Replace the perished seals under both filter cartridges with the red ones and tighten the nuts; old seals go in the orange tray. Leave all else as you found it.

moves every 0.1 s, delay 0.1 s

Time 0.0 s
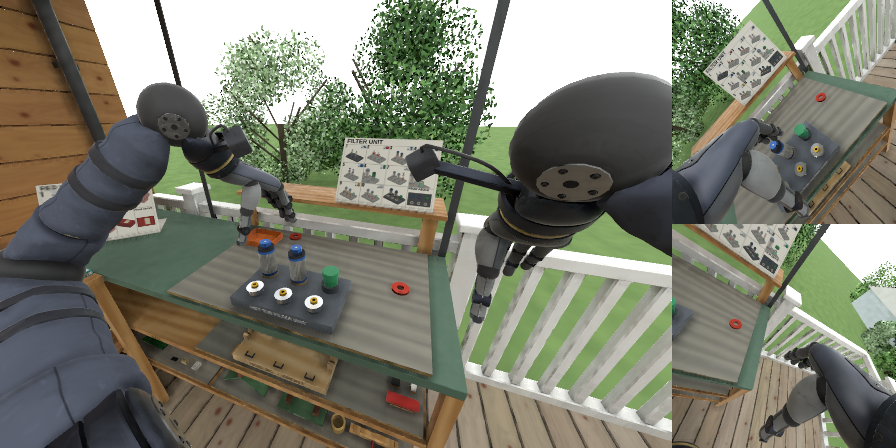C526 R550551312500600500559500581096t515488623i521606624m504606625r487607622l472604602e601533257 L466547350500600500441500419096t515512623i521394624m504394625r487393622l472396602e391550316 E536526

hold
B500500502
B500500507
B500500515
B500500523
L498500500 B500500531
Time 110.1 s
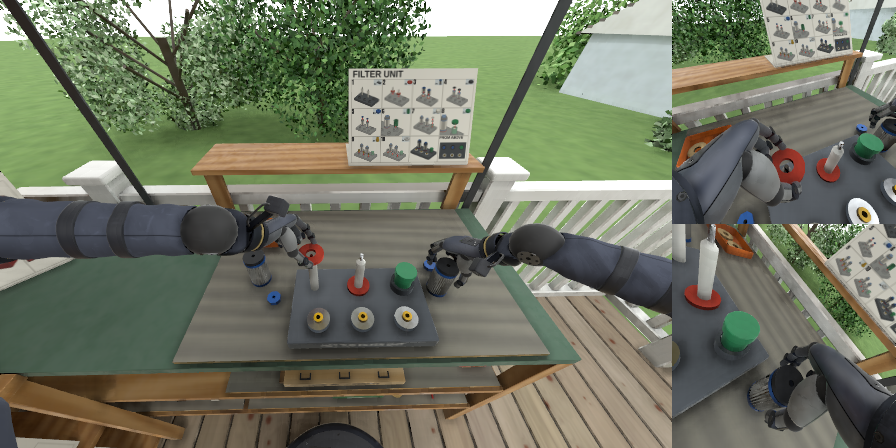C542 R569619339500600500455500589068t515506624i524588625m506589625r490540566l479539559e634556259 L485594335554584497494500400035t515489624i515423626m506455562r490457556l478459551e380540291 E503542

L500521500
L500522500
L500527500e503512505
L500532500
L500535500
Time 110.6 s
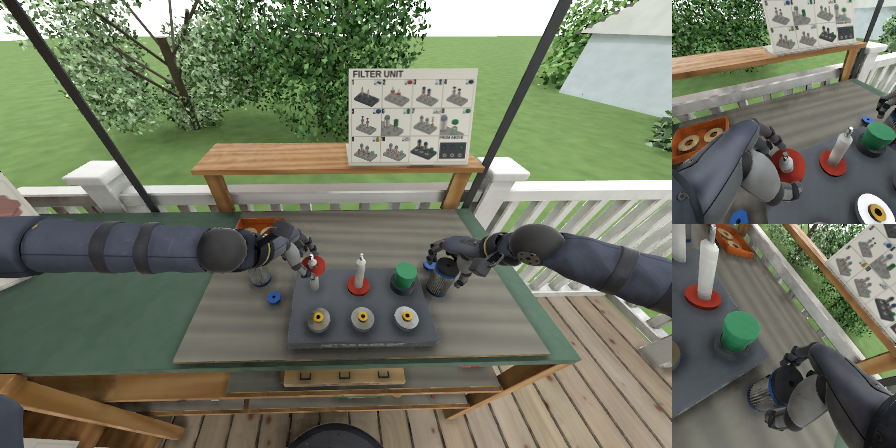C542 R569618339500600500455500589068t515506624i524588625m506589625r490540566l479539559e634556259 L485606336555584497494500400035t516489624i515423625m506455562r490457556l478459551e381547294 E503542

L500536499
L500531499
L500523500
L500516500
L500510500
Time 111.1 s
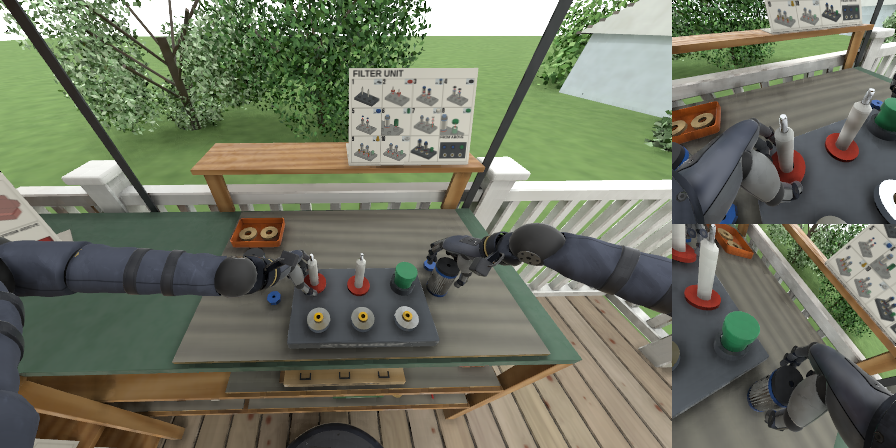C542 R569618339500600500455500589068t515506624i524588625m506589625r490540566l479539559e634556259 L485623336555584497494500400035t516489624i515423625m506455562r490457556l478459551e383558295 E503542

L500504500
hold
L500500500
hold
Lt500490500i501509499
Lt500497500i500503500
Lt500501500i500499500
Lt500502500i500498500
L500499500t500503500i500497500e500496501
L500491500t500504500i500496500e500490501
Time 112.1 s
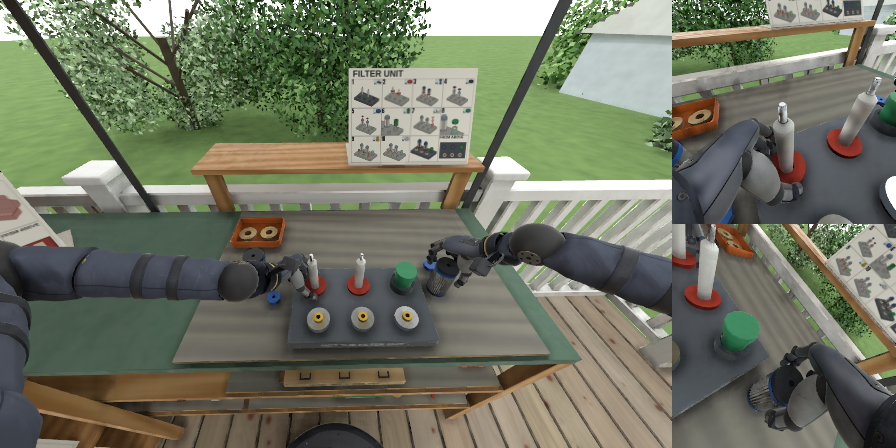C542 R569618339500600500455500589068t515506624i524588625m506589625r490540566l479539559e634556259 L485626336555584497494500400038t516491624i515421625m506455562r490457556l478459551e383560296 E503542

L500481500t500506500i500491500m500501505r500500503l500501501
L500470500t500502500m500502507r500501504l501502505
L500462500m500501508r500502507l501501504
L500457500t499499500m500501507r500501504l501501503e496471495
L500455500m500500505r500499503l500500502
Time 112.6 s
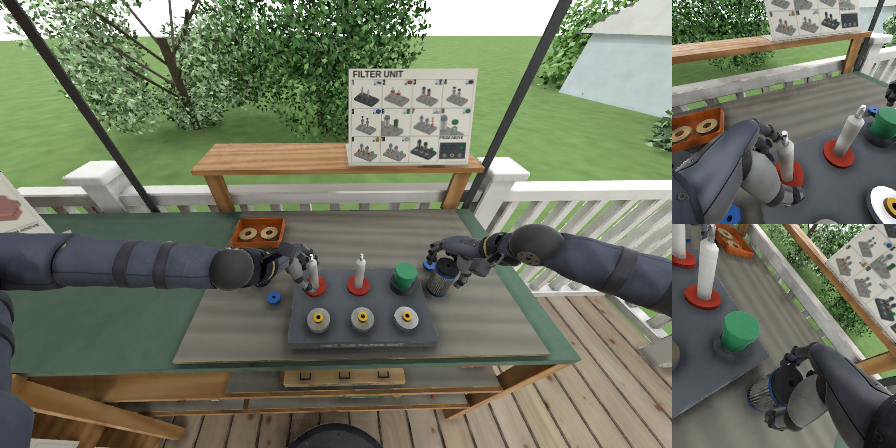C542 R569619339500600500455500589068t515506624i524588625m506589625r490540566l479539559e634556259 L485614336555584497495500400046t516495624i515412625m506456569r490459560l478460555e381552295 E503542

L500455500r500500502
L499457500500500501500r500500502l500500502
L491466503500502507500
L481478506501504514500r500500502l500500502e498472490
L466492511501505517500
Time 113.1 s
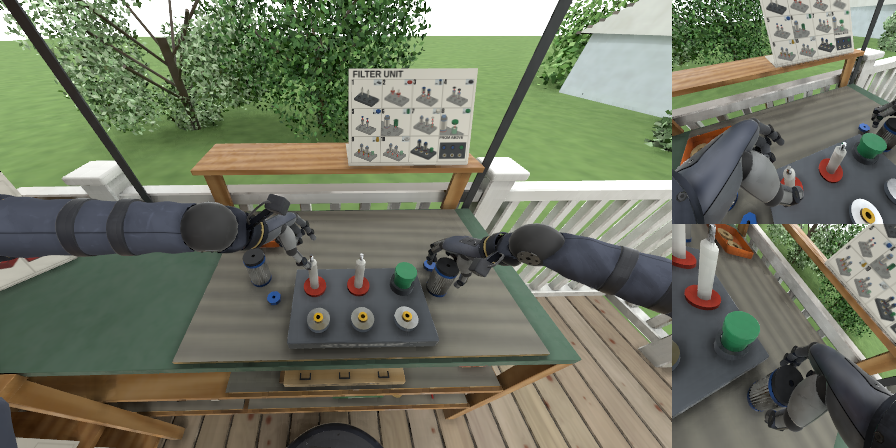C542 R569619339500600500455500589068t515506624i524588625m506589625r490540566l479539559e634556259 L483591336551586497494500400046t515495624i515412625m506456574r490459564l478461557e380538291 E503542

L453502514501506517500r500501501l501500501
L446511516502505517500l501500501
L445517515503505516500e486507480
L451522514503505516500
L460524512503505516500
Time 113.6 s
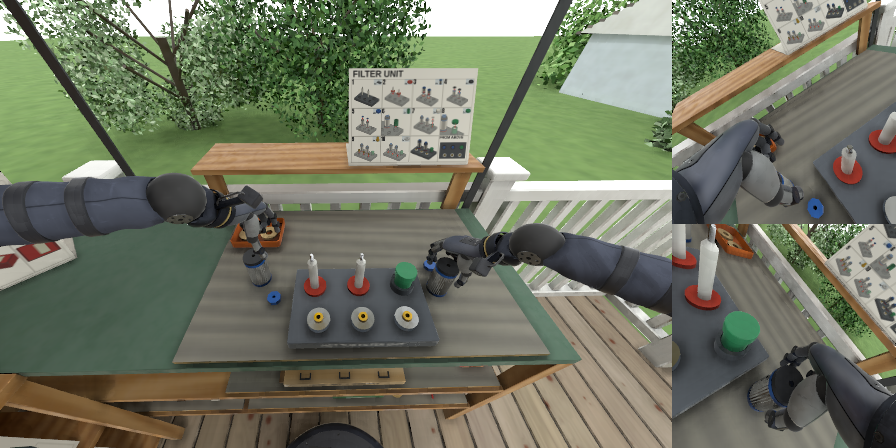C542 R569618339500600500455500589068t515506624i524588625m506589625r490540566l479539559e634556259 L458594343522597497484500401046t515495624i515412625m506456574r490460566l479461559e374535280 E503542

L474524507502504514500
L487520503502503511500
L496512502502502506500
hold
hold
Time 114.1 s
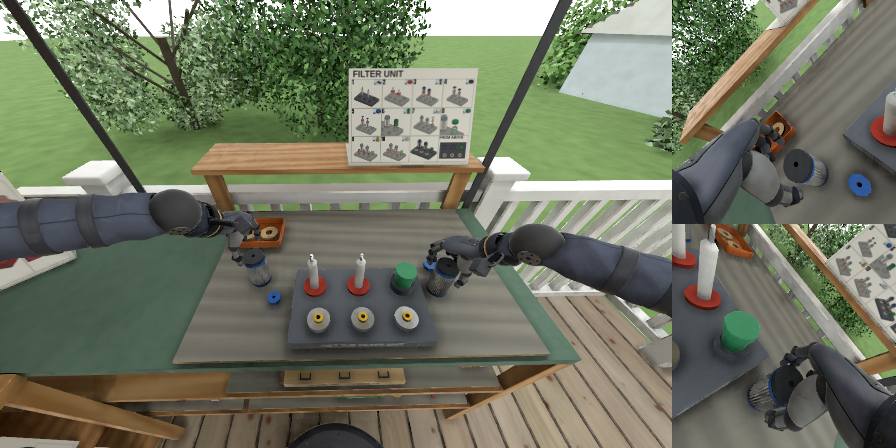C542 R569618339500600500455500589068t515506624i524588625m506589625r490540566l479539559e634556259 L444605347501600500477500403046t515495624i515412625m506456574r490460566l479461559e372538279 E503542

L500499499
hold
hold
hold
Lt500502500i501497500m500500504
Lt500507501i504491501m499497522
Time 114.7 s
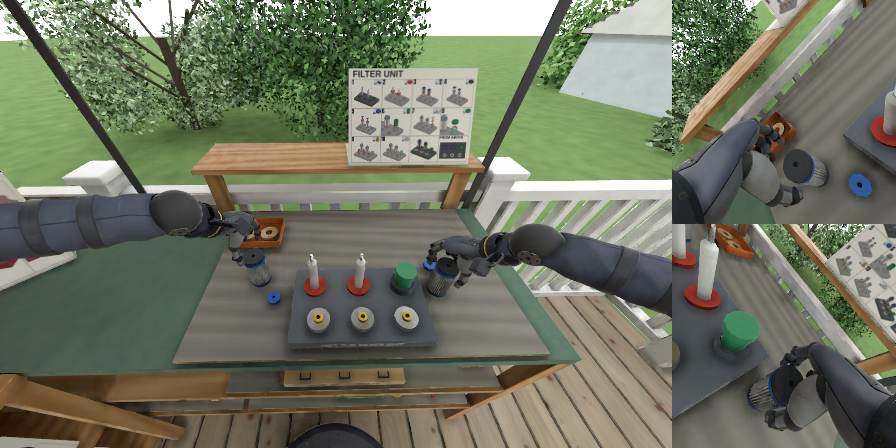C542 R569618339500600500455500589068t515506624i524588625m506589625r490540566l479539559e634556259 L444604347501600500477500403046t515495624i515412625m506456574r490460566l479461559e372538279 E503542

Lt500513500i506489501m498475543
Lt501514498i506489499m500451544
Lt501510498i505491498m501442528
Lm502463508
Lm501480501
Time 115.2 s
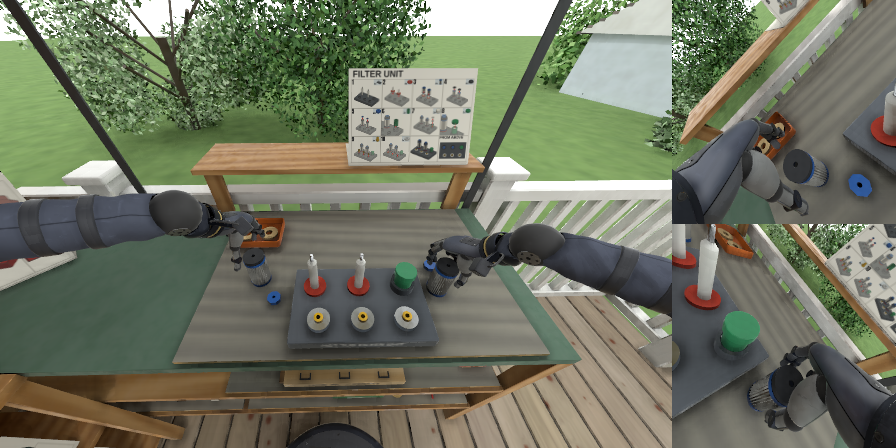C542 R569618339500600500455500589068t515506624i524588625m506589625r490540566l479539559e634556259 L444604347501600500477500403095t515511623i523396625m506405626r490460566l479461559e372538279 E503542

hold
L500502500t500496501i500504501m500506500
L500510500t500489501i500512501m500512500
L501519500t499487501i500513501
L501525500t499488500i500511500m500505500
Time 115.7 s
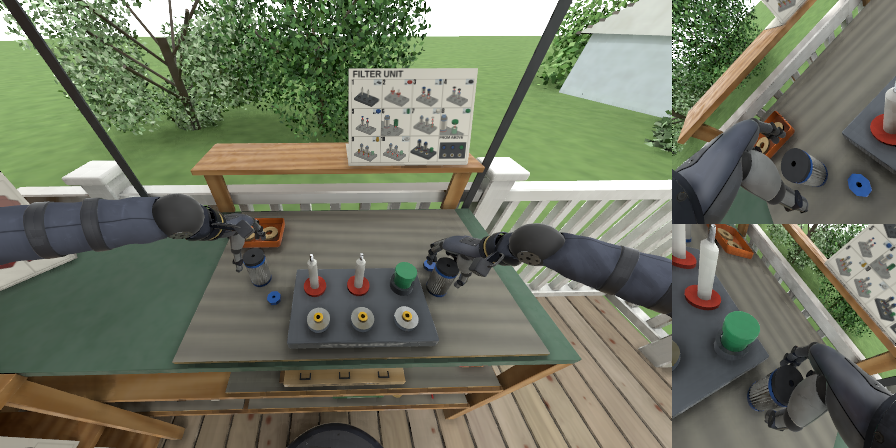C542 R569618339500600500455500589068t515506624i524588625m506589625r490540566l479539559e634556259 L444607347501600500477500403086t516505624i523403626m506404625r490460566l479461559e372539280 E503542

L500526500t500496500i500504500m500505500
L500521500t500498500i500501500m500502500
L500515500t500493500i500503500m500505500r500500499l500500499
L500507500t500498500i500501500m500501500r500500501l500501500
L500502500t500494500i500503500m500503500r500500499l500500499
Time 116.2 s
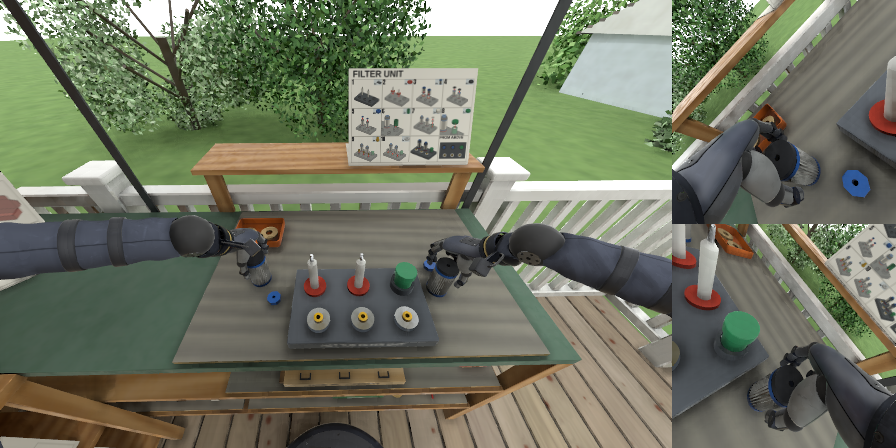C542 R569618339500600500455500589068t515506624i524588625m506589625r490540566l479539559e634556259 L445618347501600500477500403069t515494624i523410625m506410625r490460565l479461559e373544283 E503542

Lt500502500i501500500m501500500r500500501l500500501
Lt500502500m501500500
Rt500505500i500496500m500496500 Lt500497500i500504500m500504500
Rt500513500i500488500m500488500 Lt500489500i500512500m499512500
Rt500513500m500488500
Rt500511500i500488500m500488500 Lt500489500i500512500m500512500
Ri500498499m500497499 Lt500494499i499502499m500502499r500500499l501500499
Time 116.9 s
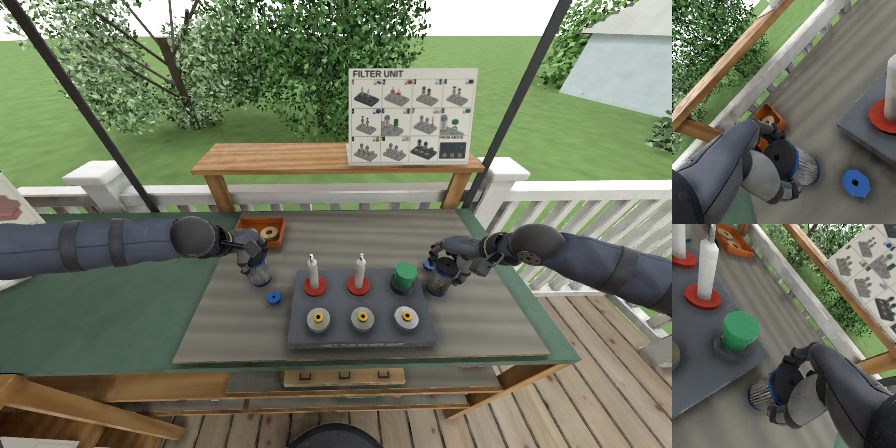C542 R569618339500600500455500589050t515514624i524579626m506580625r490540566l479539559e634556259 L445618347501600500477500403051t515486625i524421626m506420625r490460566l478461560e373544283 E503542

Rt502527494i499490498m500489496r500500497l500500498 Lt502475495i499510498m500510497r500500497l501500498
Rt504545485i498482495m500482493 Lt504457486i498518496m499518493l501500497
Rt505547482i498478495m499478493r500500497l501500497 Lt505454483i498523495m499522492r500500497
Rt505547481i497474494m499475492r500500497 Lt505453481i497527493m500526491r500500497l501500497
Ri497473494m499474492l501501498 Li497528493r500500497
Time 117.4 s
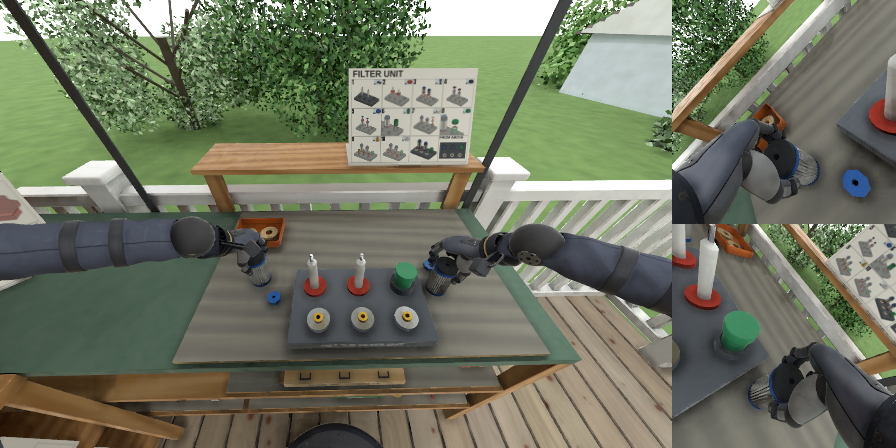C542 R569619339500600500455500589046t515518624i524579625m506579625r490540563l479539557e634556259 L445619347501600500477500403046t515483624i524421625m505422625r490460563l479461557e373544283 E503542

Rr500500497l500500498 Lr500500497l500500498
R500498500r500500497l500500498 L500498500r500500497l500500498
R500491500500499500500 L500492500
R499481500500497500500t505544483i497475494m501477492r500501497l500501498 L501483500t504456484i498525494m499523493r500499497l500499498
R497469499500493500500t505542485i497476494m501478493l500501498 L504473499t504458486i498523495m499522494l500499498
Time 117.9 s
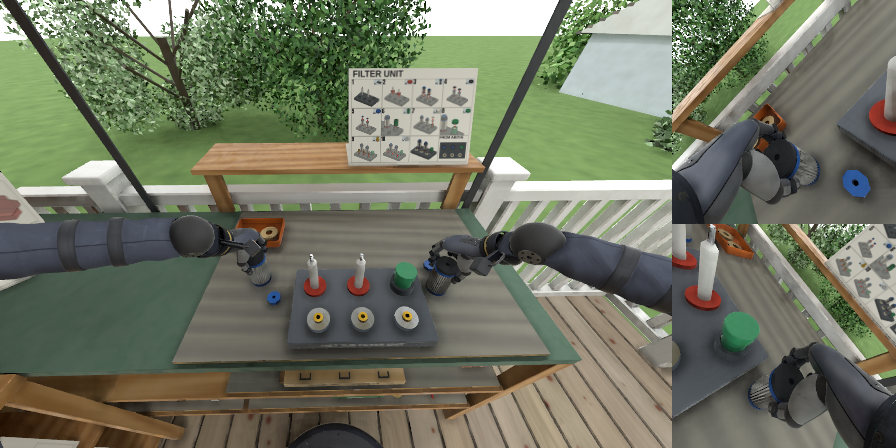C542 R569617339500600500454500589046t515518624i524578625m505578625r490540559l479540554e634555258 L445617347501600500477500403046t515483624i524422625m506422625r490460559l479461554e373543282 E503542

R494459499500487500500t504540486i497477495m501479494l500501498 L508464497t504460486m499521494
R486449499500481500500t504539487i497478495m500480494r500501499 L518455494t504463488i497521496m500519494r500499499l500499499
R477444498500477500500t504538487l500501499e493484517 L528450491t503465489i497520496m500518494l500499499
R466445497500475500500t503537488i498479496m500481494r500501499e488481527 L535450490t503467490i497519496m500517495r500499499
R457451497500474500500r500501499e484481533 L540454488t503467491r499499499l500499499
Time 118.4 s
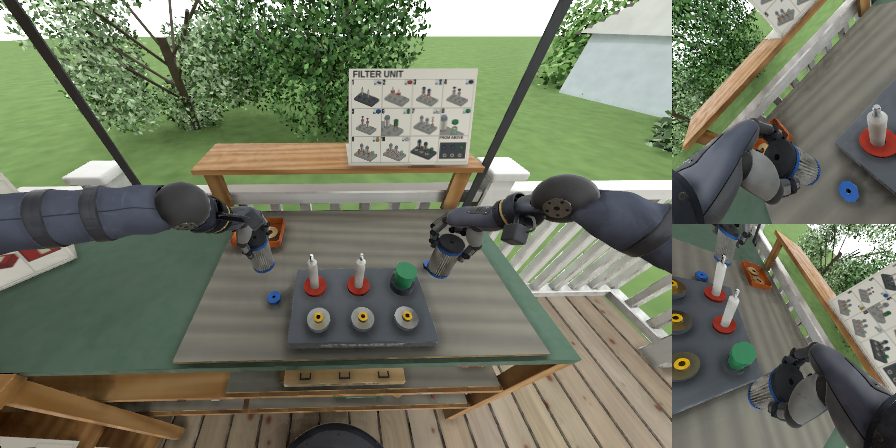C542 R563594339500600500432500573046t515517624i524579625m505578625r490541557l478541552e633550262 L452597345501600500477501403046t515483624i524422625m506422625r490459557l478459552e375536283 E503542

R449459496500473500500 L544459486t503466490m500518495
R443466496500471500500 L546462486t504462488i498521495m500519494r500498499
R439475496499469500500 L547469486t504460487i498522495m500520494e537467520
R438483496499468500500 L543479486t504458485i498523495m500522493r500499500
R443493496500465500500 L530494491t505457485i497524495
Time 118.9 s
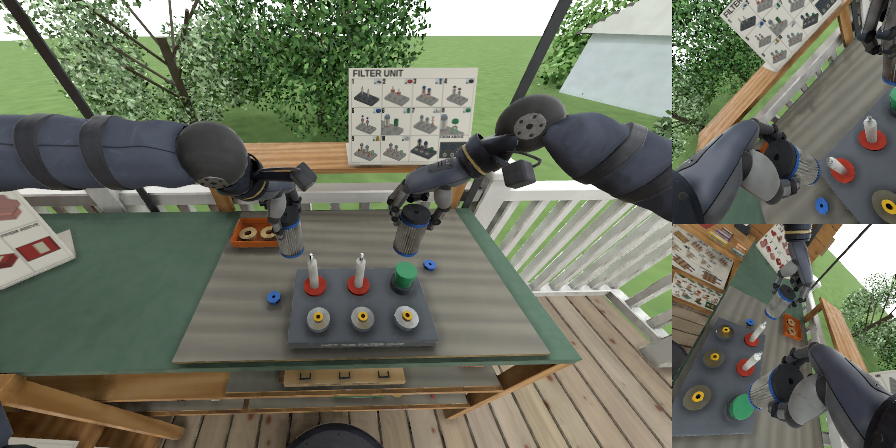C542 R535573337500600500404500528046t515517624i524579625m505578625r490542556l478542551e619541284 L476575337500600500477500403046t515483624i524422625m506423625r490457556l478458551e391519294 E503542

R451502496500464501500 L517505495
R469509498500472501500t504538487i497478495m501480494r499501500e468507526 L506506498t505458485
R486511499500482500500 Lt504459486i498523495m500521493
R497507499501491500500 L501500499t504460487i498522495m500520494
hold
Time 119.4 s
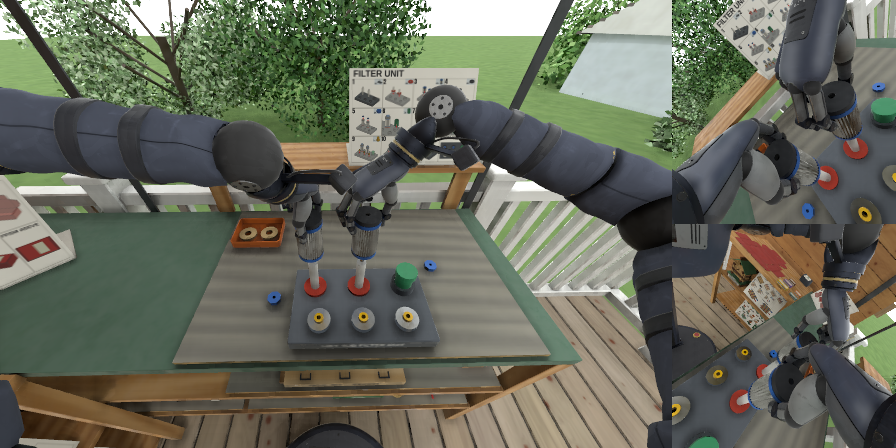C542 R514574335500600500404500474046t515517624i524579625m506578625r490543556l478542551e600543301 L485575334501600500477500403046t515484624i524423626m506423625r490457556l478458551e400515298 E503542

Rt504539487i497477495 Lt504462488i497521495m499519494
Lt504463488i497520495
Lt503463489m500518495
hold
Lt504462488m500519494
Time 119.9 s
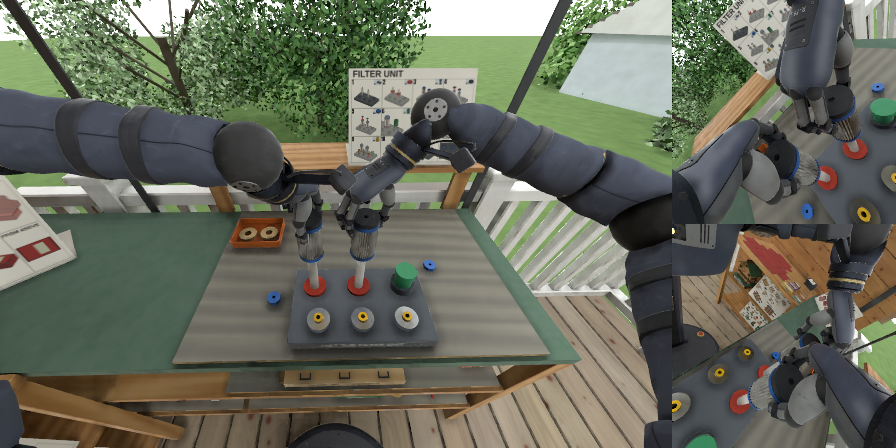C542 R514575335500600500404500471046t515517624i524578625m506578625r489543556l478542551e600543302 L485575334501600500477500403046t515484624i524423625m505423625r490457556l478458551e399516298 E503542

hold
R501500499
hold
hold
hold
R500507500 L499508500
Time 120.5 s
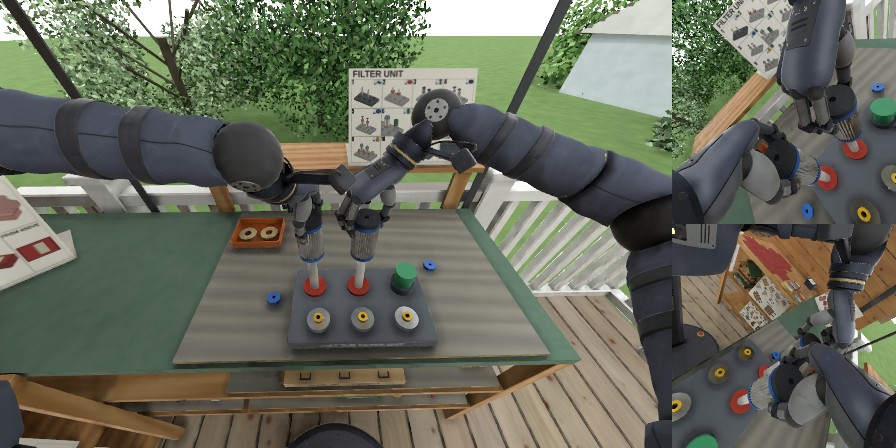C542 R514575335500600500404500471046t515517624i524578625m506578625r489543556l478542551e600544302 L485575334501600500477500403046t515484624i524423625m505423625r490457556l478458551e399516298 E503542

R499516500 L499516500
R499521501 L499521500
R500522501 L500522500
R500522500 L501523500e504507506
R500523499e501509500 L501523500
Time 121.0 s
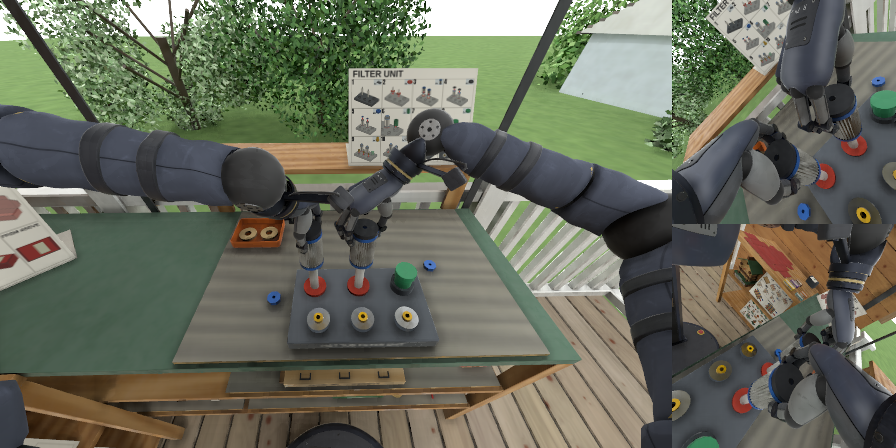C542 R514583335500600500404500471046t515517624i524578625m506578625r489543556l478542551e600548302 L485583334500600500477500403046t515484624i524423625m505423625r490457556l478458551e399520301 E503542

R500528499e501510500 L500528499
R500533500e502513500 L499532499
R499529500 L499529500
R500521500 L500522500t503461488i498521496
R500516500 L500517499
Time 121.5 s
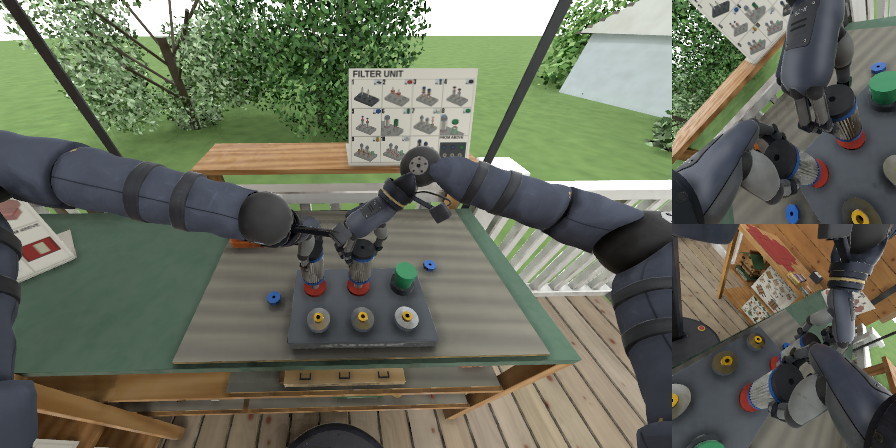C542 R514598335500600500404500471046t515517624i524578625m506578625r489543556l478542551e601554301 L485598334501600500477500403046t515484624i524423625m505423625r490457556l478458551e401526305 E503542

R500515499 L500515499
R500514499 L500514500
R500513500 L500513500
R500508500 L500507500t503463488
L500502499
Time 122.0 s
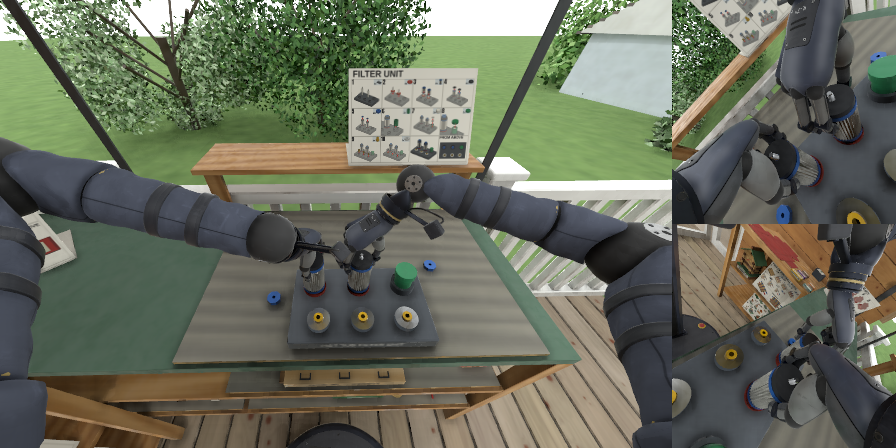C542 R514607335500600500404500471046t515517624i524578625m506578625r489543556l478542551e601559301 L485607335501600500477500403046t515484624i524423626m505423625r490457556l478458551e402531308 E503542

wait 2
R500500500t503530492i498483497m500485496 L500500500t503471493i498516497m501514496
Rt501511498i499494499m500495499 Lt501490499i499505499m500505499
Rt500499500i500501500m500501500 Lt500501500i500499500m500499500
Rt500498500i500502500m500502500 Lt500502500i500498500m499498500
Rt500497500i500503500m500503500 Lt500503500i500497500m500497500
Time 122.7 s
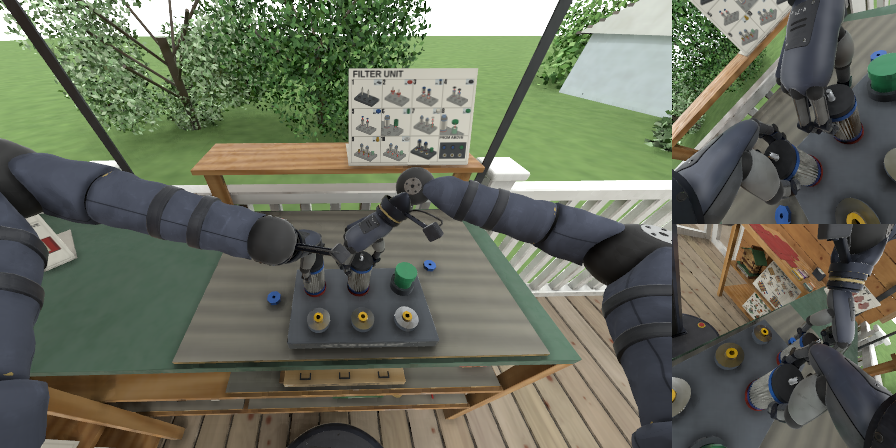C542 R514607335500600500404500471049t515516624i524579625m506579625r489543556l478542551e601559301 L485608335501600500477500403048t514485624i524422626m505422625r490457556l478458551e402532308 E503542

R500498500t500497500i500504500m500504500 L500498500t500503500i500496500m500496500
R500491500t500487499i500511500m500512500r500499502l501498502 L500491500t501511500i500489500m501489500r500502503l501502503
R500480500t500490500i499508500m500509500r500498506l500499503 L500481500t501509500i500492500m501491500r500501503l500501503e499485494
R500468499t500494500i499503500m501504500r500499504l501498506e500483501 L500469500t501506500i500496500m501495500r500502507l501502506
R501460499500501500500r500499503 L498461499500501501500t500501500r500501504l500501503
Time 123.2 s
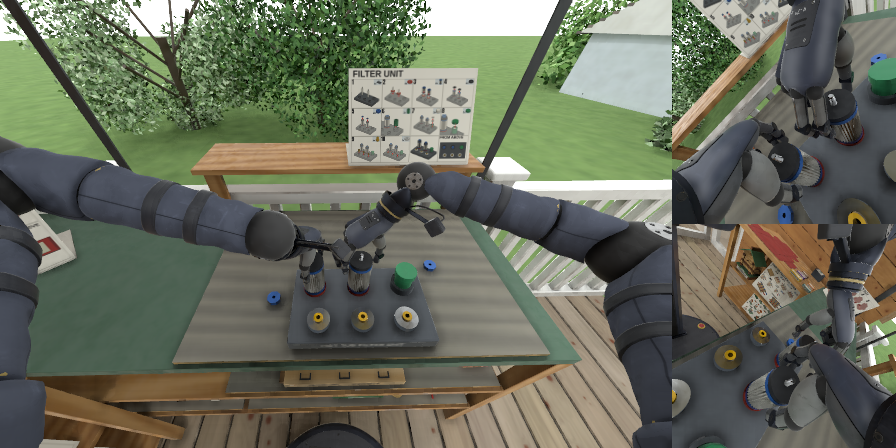C542 R514603335500600500404500471070t515505624i524589626m506590625r490542558l478540553e601557301 L485603335501600500477500403068t515495625i524412626m506412626r490458558l478459553e402529306 E503542

R506463502500511500500t500501500m500498500r500500502l500500503 L489468497500506501500t500499500l501502503
R514473505500521500500t500501500l500500502 L477483496500511500500r500500502l501501503
R528490511500528500500m500499500r500500502e528487477 L462505494499513499500
R541506516499532500500r500500502 L453525492499513500500r500500502
R550519520499531501500r500500502l501500501 L456541491500512500500r500500502l500500501e457535465
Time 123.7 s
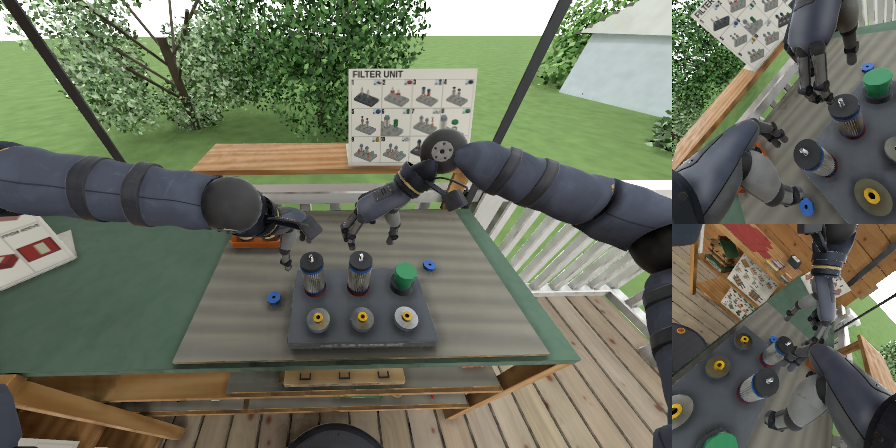C542 R520588338500600501400500498069t515505624i524588625m506589625r490541563l478539558e608548296 L475592333500600500465500406069t515495624i524412626m506411626r490459564l479461558e388526295 E503542

R553527521500528501500r500500502l501500501 L464550493500511500500e468534471
R553534520500526500500 L475555496500509500500e481531482
R551537520500525499500 L485554498500507500500r500501501e491530493
R549538520500525499500r500499501 L492542499500505500500e497526499
R547540519500526500500 L497529499
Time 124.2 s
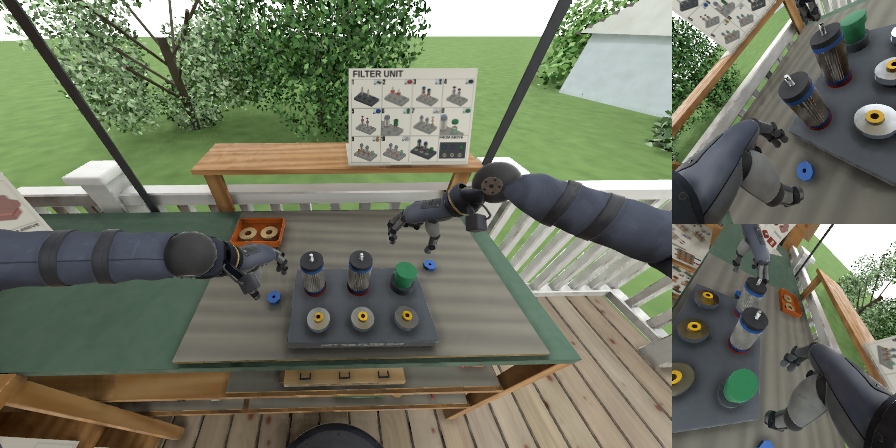C542 R548603349499600500413500549069t515505624i524588626m506588625r490541565l479539559e623552280 L458618330500600500448500415069t515495624i524412626m506411626r490459566l479461559e373544282 E503542

R543541516501528500500 L499514500
R537540514501529500500 L500504499
R523531509501525500500
R510521504500518499500
R502510501500509499500 L499500500500501500500
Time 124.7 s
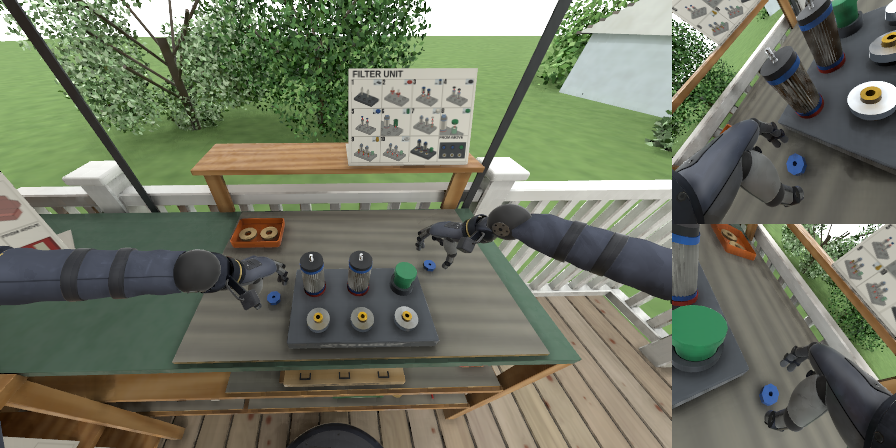C542 R569624357499600500448499585069t515505624i524588626m506588625r490540566l479539559e627558273 L457626330500600500446500416069t515495624i524412626m506411626r490460566l479461559e372549283 E503542

L500500500
hold
hold
hold
hold
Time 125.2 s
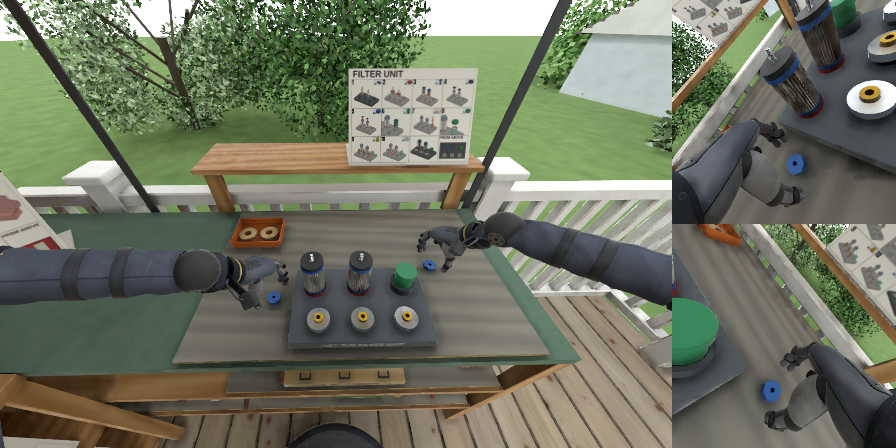C542 R569626357500600500455500589069t515505624i524588626m506588625r490540566l479539559e627559273 L457626330500600500445500416069t515495624i524412626m506411626r490460566l479461559e373549283 E503542

hold
hold
R500510500t500506500i500496500m500495500 L501509501t500495500i499504500m500505500
R500519500 L502519502
R500520500i500495500m500495500 L501520502m500505500
R500515500t500506500 L500515501t500497500
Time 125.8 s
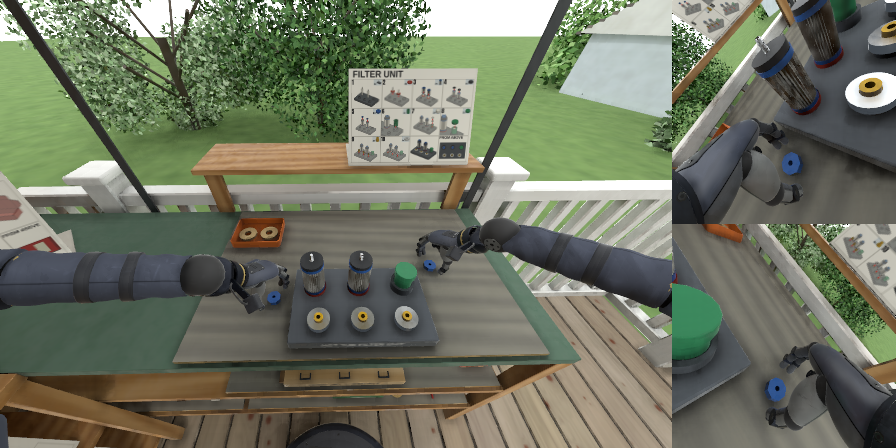C542 R569631357500600500455500589060t515509624i524585625m506584625r490540566l479539559e627560273 L458631330500600500445500416061t515491625i523415626m506415626r490460566l479461559e373551284 E503542

R500509499t501518498i500491499m500491498r500501498l500500498 L500508499t501481498i500509499m500509498r500499498l500499499
Rt500505500i500497500m500497500r501500500l500499500 Lt500494500i500502500m500503499r500499500l500499500
Rt500496500i500501500m500501500l500500501 Lt501481497i500510499m500509498r500499498l500499499
Rr500500501 Lt499509501i500497500m500496501r500500501l500500501
hold
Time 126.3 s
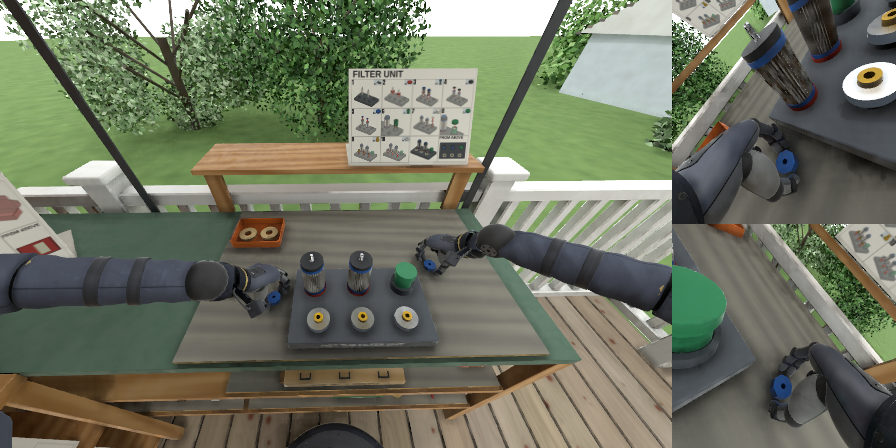C542 R569634357500600500455500589050t515515624i524581625m506580625r491540566l479539559e626562274 L458634330500600500445500416038t516476623i523423625m506424624r490459565l478460559e374553285 E503542

Lt499513501
hold
Rt500502500i500499500m500499500 Lt500498500i500501500m500501500
Rt500511500i500491500m500491500 Lt500488500i500509500m500510500
Rt500513500i500488500m500488500 Lt500487500i500512500m500512500
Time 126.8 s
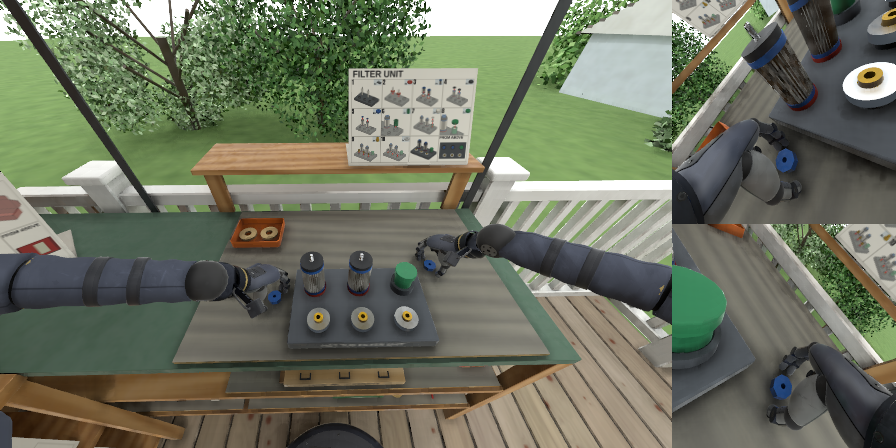C542 R569634357500600500455500589054t515513624i524581625m506581625r490540566l479539560e626562274 L458634330500600500445500416053t515487625i523419625m506419625r490459566l478461559e374553285 E503542

Rt500512500i500488500m500488500 Lt500488500i500512500m500512500
Rt500510500i500488500m500488500 Lt500489500i500512500m500512500
Rt500505500i500495500m500495500 Lt501495499i500502500m500503499
Rt501508498i499496499m500496498l500500499 Lt503477492i499509497m499509496r500500498l501500498
Rt503528491i498489496m499489495r500500497l500500497 Lt505460481i498517493m499516491r500500497
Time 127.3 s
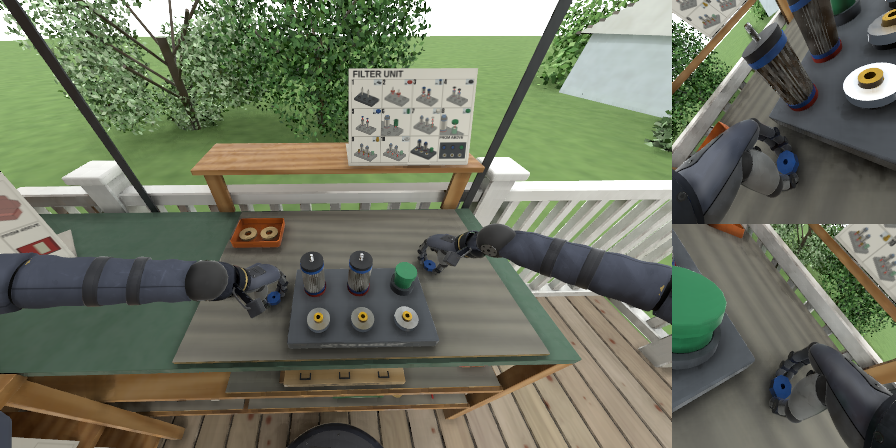C542 R569634357500600500455500589030t515523625i524568626m507568626r490540566l479539560e626562274 L458634330500600500445500416030t515476625i524431626m506432626r490459566l478461559e374553285 E503542

Rt505543480i497480492m499481490l501500497 Lt506456478i497522492m499521490l501500497
Rt506544478i497477491m499479490r500500497 Lt505457478i497526491m499523489r500500497
Rt506545478i497474491m499476490r500500497l501501498 L500500500r500500497l501500498
Rt505544478l501500498 Ll500500498
Rr500500497l500500498 Lm501522490r500500497l500500498
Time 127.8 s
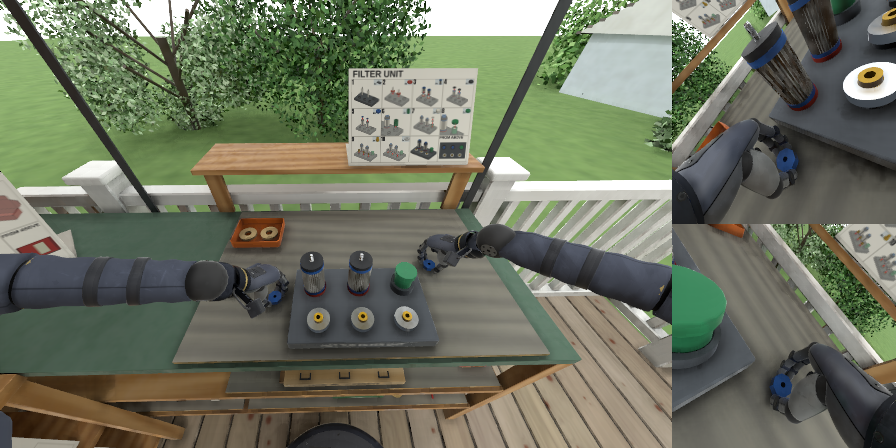C542 R569634357500600500455500589027t516527624i523568625m506568625r490540562l479540556e626562274 L458634330500600500445500416025t516472624i525430625m504433624r490460562l479461556e374553285 E503542

Ri497474490r500500497l500500498
R500496500 L500495500500499500500m501521491r500499497l500499498
R500489500500498500500m500477489r500501497l500501498 L500487500
R498481499500490500500 L501477500500496500500
R493476497500480500500 L502467500500492500500i495526490r499499498l500499498
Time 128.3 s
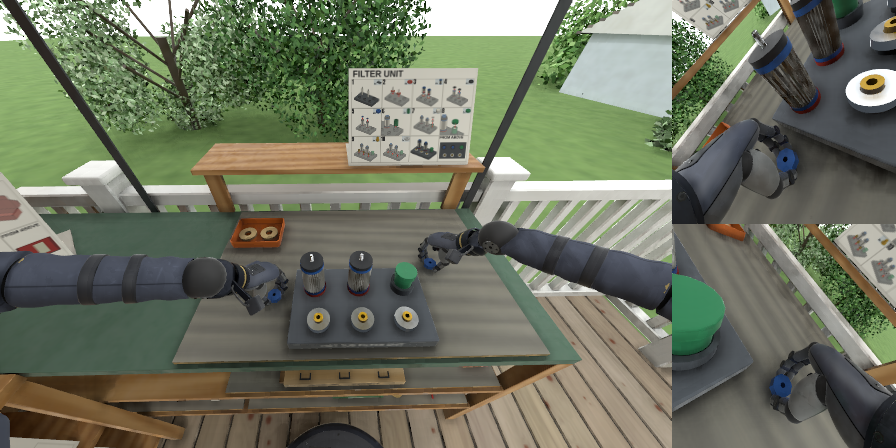C542 R569631356500600500452500588027t515526624i524568626m507568625r490541558l479540553e627561273 L458631330500600500446500416025t516472624i525430625m504433624r490459558l479460553e374552284 E503542

R484469494500471500500r500501499l500501498e498489505 L507457501500487500500e504482504
R472461489500464500500t505544478i497476491m497478490e495489511 L513447503500483501500e511474514
R464457486500462500500e491490516 L520443504500480501500t504458478i497527490r500499499l500499499e522468524
R459457484500464500500t505543479r499501499 L526444504500479500500e531464529
R457459483500467500500 L532447505499477500500
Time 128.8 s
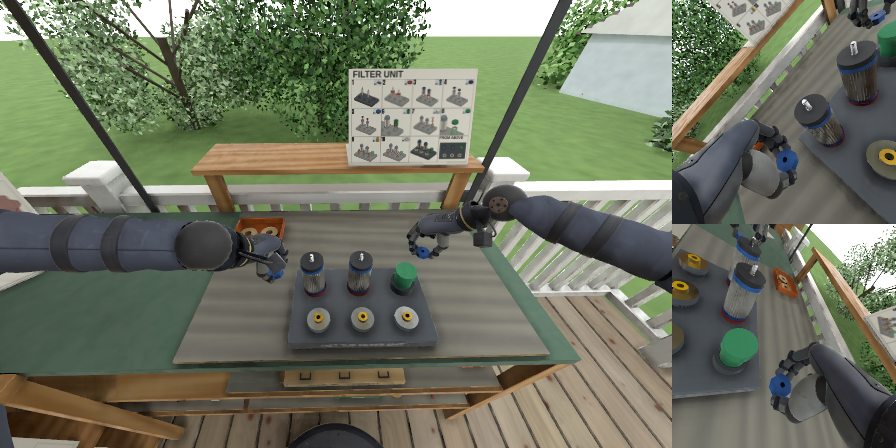C542 R556612351500600500411500546025t514527624i526568625m505567625r490542557l478542551e625556277 L464604331500600500473500404025t515472624i523430625m504433624r490458556l478458551e378541289 E503542

R455460483500468500500 L537449506499475500500
R454462483499468500500t506541480i495477491m501480491r500501499 L538459506500472501500
R454464482499468500500e470487532 L535472505500470501500e563468528
R453466481500465500500e464486533 L526487504500474500500e551480520
R451469481500461500500e456488536 L513500502500481500500e533491512
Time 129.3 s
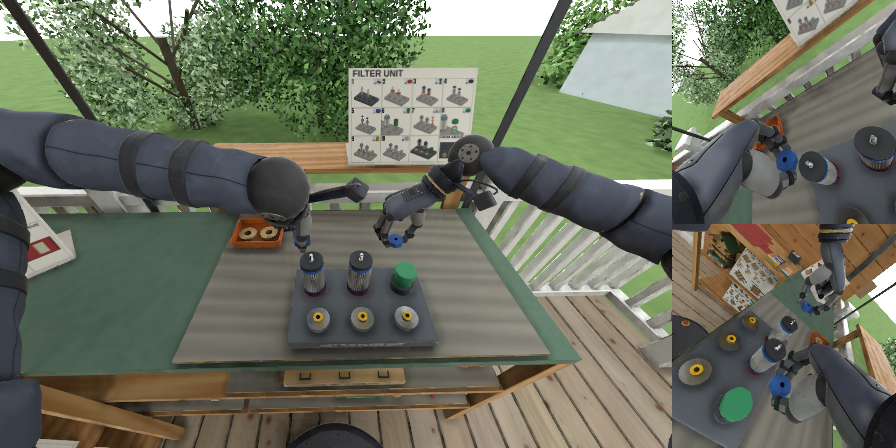C542 R531591342499600501401499486026t514526624i524568625m507567625r490543556l478542551e613550292 L483583334500600500523500403025t515472624i523430625m504433625r490457556l478458551e405522306 E503542

R456477483500460499500e452492534 L503506501500489500500e517499507
R466487488500461499500t507542479i496476491e455496527
R480497493500469500500e465501519 L499501500500499500500t503458478
R492505496499480500500e479503510
R499506499499489500500
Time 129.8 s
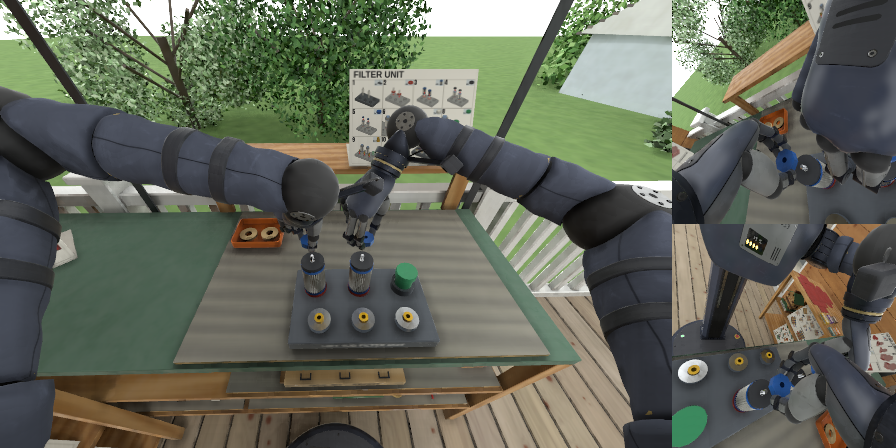C542 R514583335499600500430500428026t515526624i524568625m507567625r490543556l478542551e591547307 L485585334500600500537500407025t514472624i523430625m504433625r490457556l478458551e415520309 E503542

R501503500500496500500t506544478i497475490m499479490 L502499500
hold
hold
hold
Rt506542479i494476491m497480491
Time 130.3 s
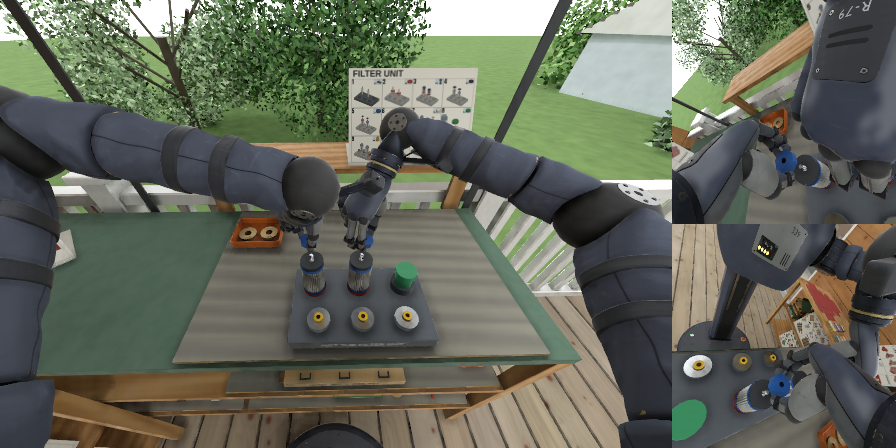C542 R514584335500600500435500424026t515526624i526567625m508567625r490543556l478542551e588547309 L485584334500600500537500407025t511472623i523431625m504432625r490457556l478458551e415520309 E503542

Rt506541480i494477491
R499505501t506541481m498481491 L500505500t508458479m501522490
R498513502t506542480i497476491 L501513499
R498518502t505544478i497474490m501480491 L502518499
R499518501 L502518500
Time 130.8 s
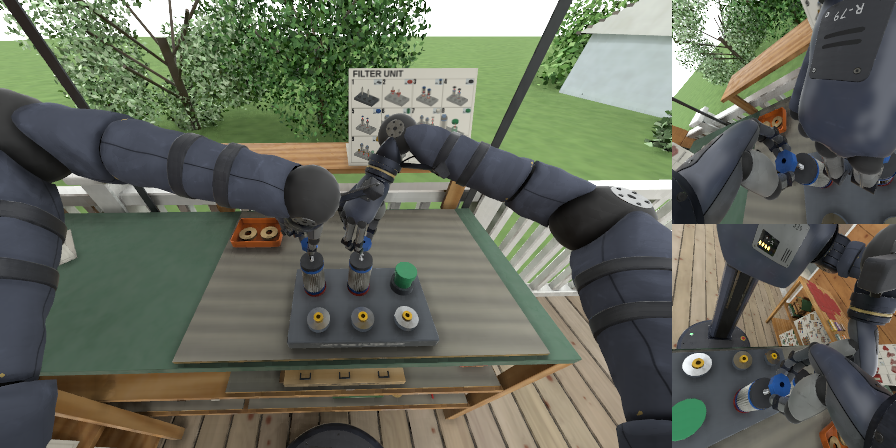C542 R513588336500600500435500424026t517526624i524568625m505566625r490543556l478542551e588549309 L485588334500600500537500407025t511472624i523431625m504432625r490457556l478458551e415521310 E503542

R500515500t504544477 L501515500
R500511500 L500511499t509457478
R500509499 L500509499
R500509499 L500509499
R500507500 L500507500
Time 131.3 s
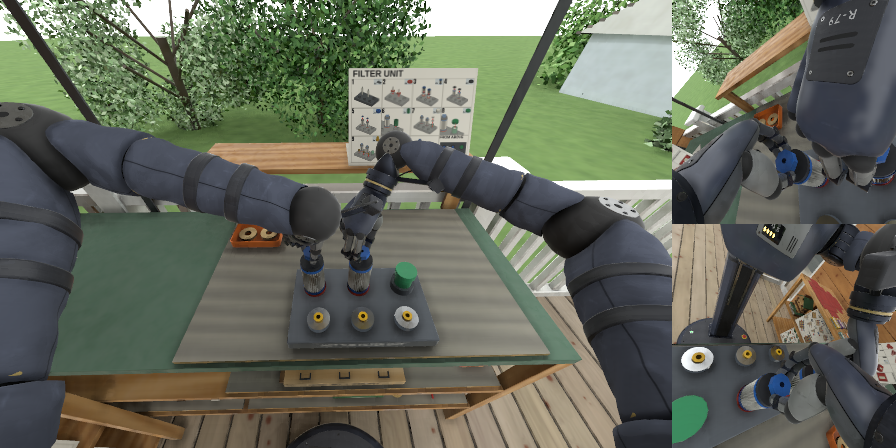C542 R513595336500600500435500424026t517526624i522568625m506566625r490543556l478542551e588553309 L485595334500600500537500407025t512472624i523431625m504432625r490457556l478458551e417525312 E503542

hold
hold
R499500500500509500500t503544478e508496497 L500501499500510500500
R500500500500521500500 L500501499500522500500
R500500500500536500500 L500501499499536499500e465502485
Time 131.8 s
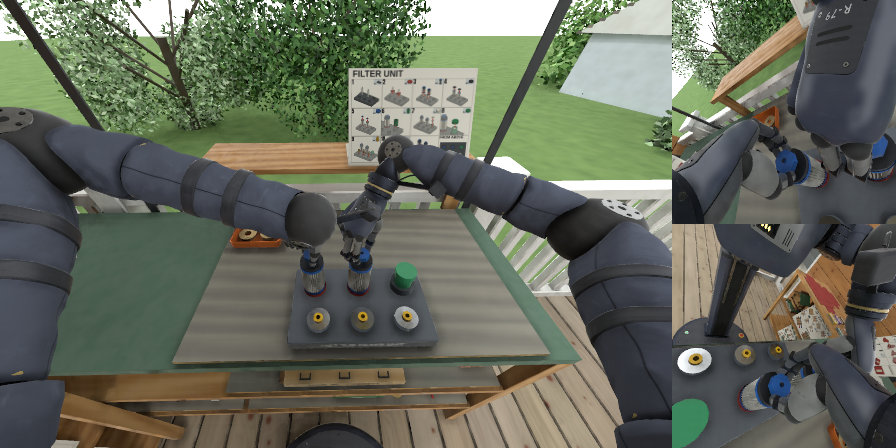C542 R513596336500600500428500431026t517526624i522568625m506566625r490543556l478542551e589554308 L485596334500600500527501404025t512472624i523431625m503433625r490457556l478458551e415527312 E503542

R500501501500547500500 L499501499499547500500
R501500501500552500500e537488476 L499501498500552500500
R501500501500551500500t502544478 L499501498500551499500e459508475
R501500501500545501500e519469482 L499501499499546499500
R501500500501539501500e510457485 L499501499499540500500
